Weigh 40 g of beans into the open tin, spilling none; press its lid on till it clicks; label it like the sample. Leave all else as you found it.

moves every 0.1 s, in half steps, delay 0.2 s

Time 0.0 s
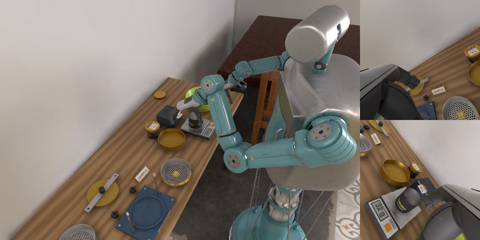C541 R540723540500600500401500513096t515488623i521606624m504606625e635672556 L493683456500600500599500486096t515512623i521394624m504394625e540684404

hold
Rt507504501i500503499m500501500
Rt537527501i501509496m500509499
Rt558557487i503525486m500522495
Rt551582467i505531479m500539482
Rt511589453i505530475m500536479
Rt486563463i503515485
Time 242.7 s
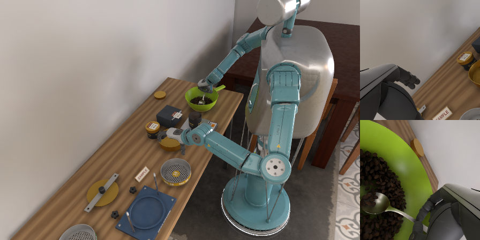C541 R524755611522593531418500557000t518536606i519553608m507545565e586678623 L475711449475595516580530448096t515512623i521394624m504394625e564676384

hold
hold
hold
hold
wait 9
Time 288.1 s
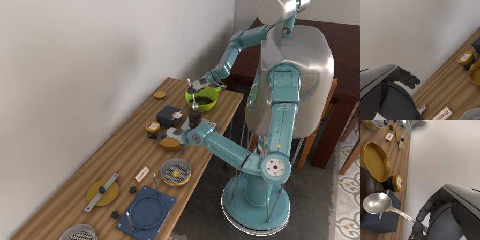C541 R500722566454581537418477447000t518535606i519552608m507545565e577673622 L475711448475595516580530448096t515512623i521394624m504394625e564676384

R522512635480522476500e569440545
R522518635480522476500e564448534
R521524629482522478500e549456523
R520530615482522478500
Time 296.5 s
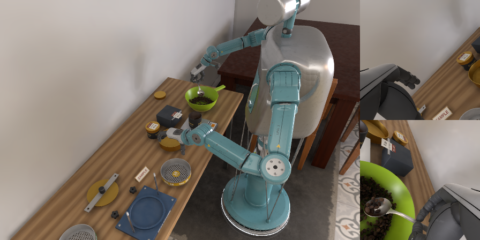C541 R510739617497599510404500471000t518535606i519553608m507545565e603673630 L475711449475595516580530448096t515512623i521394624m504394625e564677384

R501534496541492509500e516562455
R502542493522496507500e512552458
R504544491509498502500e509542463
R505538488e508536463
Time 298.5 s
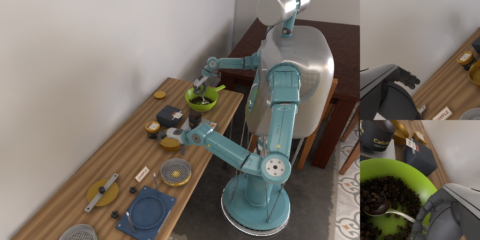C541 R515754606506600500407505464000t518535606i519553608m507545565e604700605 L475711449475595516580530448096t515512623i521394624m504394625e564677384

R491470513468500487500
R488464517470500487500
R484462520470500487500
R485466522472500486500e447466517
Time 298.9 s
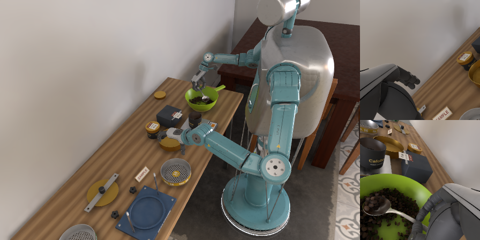C541 R513747607516596475407506463000t518535606i519553608m507545565e594696609 L475711449475595516580530448096t515512623i521394624m504394625e564677384

R486474520477500489500
R488480519484500492500
R493488512489500497500
R497494505
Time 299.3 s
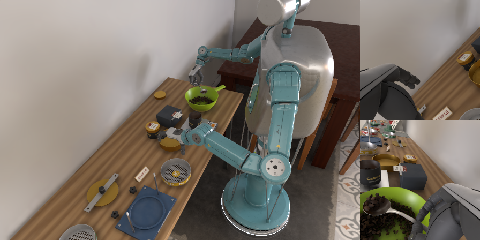C541 R511741611523588459408506461000t518535606i519553608m507545565e584689612 L475711449475595516580530448096t515512623i521394624m504394625e564676384

hold
hold
hold
hold
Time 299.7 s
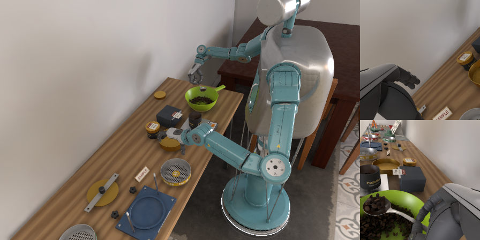C541 R510740612523587457408506461000t518535606i519553608m507545565e582689612 L475711449475595516580530448096t515512623i521394624m504394625e564676384

R501484498512500526500
R504468493525498552500
R510460489528496563500
R511470493512496565500
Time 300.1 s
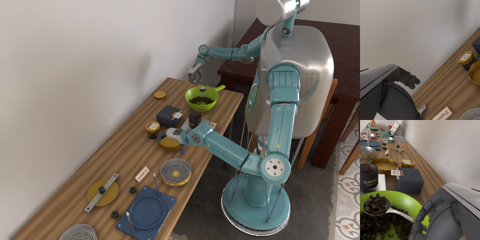C541 R510738612512592463408497461000t518535606i519553608m507545565e586690613 L475711449475595516580530448096t515512623i521394624m504394625e564676384

R512484499491496564500e557538462
R506506507468494539500
R496524509452492507500
R487530507450490481500
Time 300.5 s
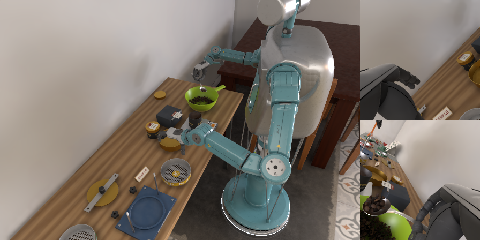C541 R511733611471590466419458459000t518535606i519553608m507545565e605698609 L475711448475595516580530448096t515512623i521394624m504394625e564676384

R485530499464490447500
R489522498489492422500t499504498
R496504499524494414500
R496488501552494426500e465462519
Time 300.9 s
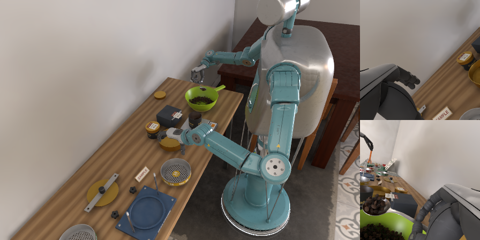C541 R509739610500580439410474465000t518536606i519553608m507545565e585691611 L475711449475595516580530448096t515512623i521394624m504394625e564676384

R493474496570494456500
R494464491571494489500
R501468487548492528500
R510480489516490556500
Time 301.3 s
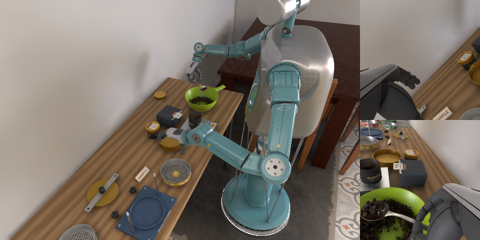C541 R509736611533591474410521462000t518536606i519553609m507545565e581685615 L475711449475595516580530448096t515512623i521394624m504394625e564676384

R511506503474494547500
R504530516446500523500
R495538514448502504500
R495530505464500494500
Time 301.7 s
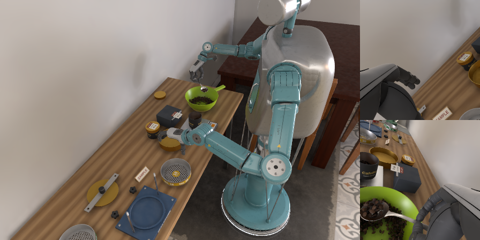C541 R510736611505595470409492460000t517536606i519553609m507545565e595690616 L476711449475595516580530448096t515512623i521394624m504394625e564676384

R500514500480500493500
R502504500
hold
hold
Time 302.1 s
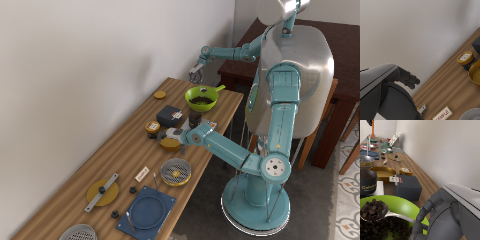C541 R510739611507588453408488462000t517536606i519553609m507545565e589690614 L475711448475595516580530448096t515512623i521394624m504394625e564676384

hold
hold
hold
hold
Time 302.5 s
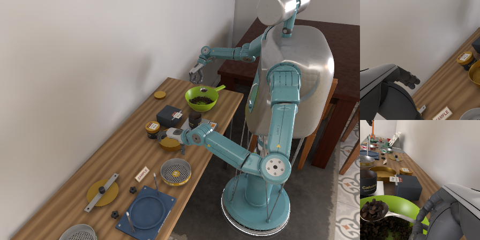C541 R510739611508588454408488462000t517536606i519553609m507545565e589690614 L475711448475595516580530448096t515512623i521394624m504394625e564676384

R496496483500498498500
R490492459499494496500
R484486424496490493500
R477480398493488489500
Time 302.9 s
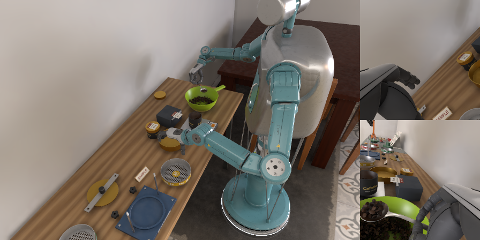C541 R509739607510588454409489460000t517536606i519553609m507545565e589690614 L475711449475595516580530448096t515512623i521394624m504394625e564676384

R475478387493486489500e467516467
R476478391493486489500
R479482414496488491500
R487488446497492495500
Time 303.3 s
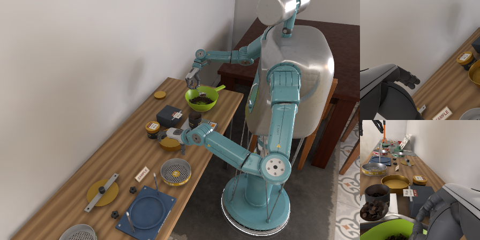C541 R504734585521585451413494452000t517536606i519553609m507545565e583693607 L475711448475595516580530448096t515512623i521394624m504394625e564676384

R494494475
R500500492t501503499i501495497
hold
R500500500
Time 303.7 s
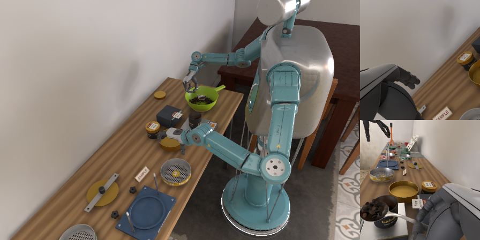C541 R502733577525584451414496449000t517535606i519553609m507545565e580693605 L475711449475595516580530448096t515512623i521394624m504394625e564676384

hold
hold
B501504500
B505515500
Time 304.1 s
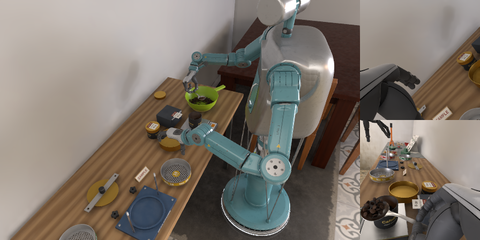C541 R502733577525583451414496449000t518535607i520553608m507545565e580693605 L475711448475595516580530448096t515512623i521394624m504394625e564676384

B511529500
B515539500
B516542500
B514535500
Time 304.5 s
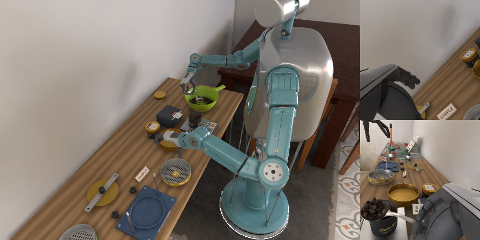C541 R496733567525583451414495449000t518535607i520553608m507545565e573693595 L469711439475595516580530448096t515512623i521394624m504394625e557676374

B509521500
hold
hold
hold
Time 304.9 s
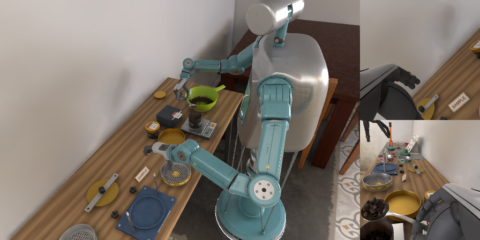C541 R489733557525584451414496449000t518535607i520553608m507545565e566693586 L462711429475595517580530448096t515512623i521394624m504394625e550676365

hold
hold
hold
hold
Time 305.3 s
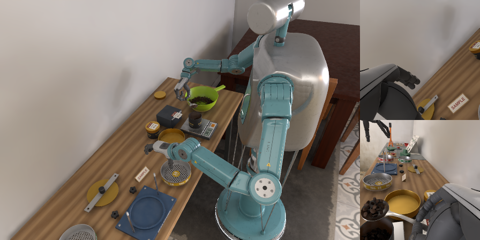C541 R489733558525583451414496449000t518535607i520553608m507545565e567693587 L463711430475595516580530448096t515512623i521394624m504394625e551676365

hold
hold
R500538500
R502572501
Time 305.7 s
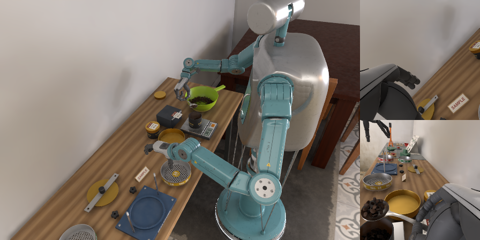C541 R489733558525583451414496449000t518535607i520553608m507545565e567693587 L463711430475595516580530448096t515512623i521394624m504394625e551676365

R502556501
R500518500
hold
hold
